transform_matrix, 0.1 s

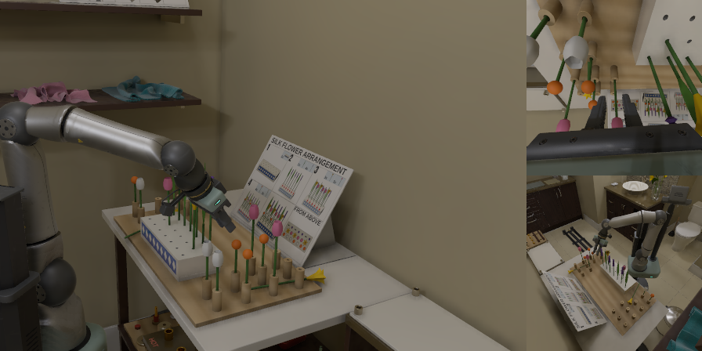R 179 -392 171, 46 -36 -81, 62 78 0, 25. Camera -920 -733 670, 93 21 -31, 24 -97 4
matrix: -0.636 0.622 0.456 0.179 0.508 0.783 -0.360 -0.392 -0.581 0.002 -0.814 0.171; gripper: 0.025

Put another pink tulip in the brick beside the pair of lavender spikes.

matrix: -0.637 0.615 0.465 0.212 0.496 0.789 -0.363 -0.419 -0.590 -0.001 -0.808 0.160
